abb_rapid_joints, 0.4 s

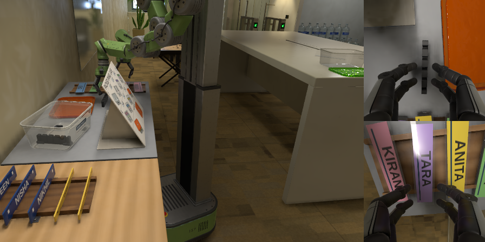R joints 78 -39 70 71 46 -128 -8, 149 -511 927, 0 0 -100, 91 -40 0, 51, tips 18 -34 146, 18 34 146, -18 34 146, -18 -33 146. L joints -64 33 22 35 31 -119 -99, 343 -256 910, 8 18 -98, 92 -39 0, 30, tips 18 23 147, 18 -23 147, -18 -23 147, -18 23 147. Torso joints 822. Base. Camera 658 1245 1410, -44 -80 -41, -88 47 3
T_ROB_R: MoveAbsJ [77.7,-38.5,69.5,71.1,45.7,-127.8,-8.2], vmax, fine, tool0;
T_ROB_R: g_MoveTo 51.4;
T_ROB_R: Set_thumb [18.4,-33.7,146.4];
T_ROB_R: Set_index [18.4,33.7,146.4];
T_ROB_R: Set_middle [-18.4,33.7,146.4];
T_ROB_R: Set_ring [-18.4,-33.0,146.4];
T_ROB_L: MoveAbsJ [-64.1,32.6,22.0,34.6,31.4,-118.8,-99.2], vmax, fine, tool0;
T_ROB_L: g_MoveTo 29.8;
T_ROB_L: Set_thumb [18.5,22.9,146.6];
T_ROB_L: Set_index [18.4,-23.0,146.8];
T_ROB_L: Set_middle [-18.4,-23.0,146.7];
T_ROB_L: Set_ring [-18.4,22.9,146.6];
Set_torso [821.6];
Set_base [0.0,0.0,0.0];

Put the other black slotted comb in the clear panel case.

T_ROB_R: g_MoveTo 51.3;
T_ROB_R: Set_thumb [18.4,-33.0,146.7];
T_ROB_R: Set_index [18.4,34.2,146.7];
T_ROB_R: Set_middle [-18.4,34.2,146.7];
T_ROB_R: Set_ring [-18.4,-33.5,145.6];
T_ROB_L: MoveAbsJ [-63.6,34.3,16.9,33.3,27.7,-111.9,-102.6], vmax, fine, tool0;
T_ROB_L: g_MoveTo 29.9;
T_ROB_L: Set_thumb [18.5,23.0,146.6];
T_ROB_L: Set_index [18.4,-23.0,146.7];
T_ROB_L: Set_middle [-18.4,-23.3,146.7];
T_ROB_L: Set_ring [-18.4,23.3,146.5];
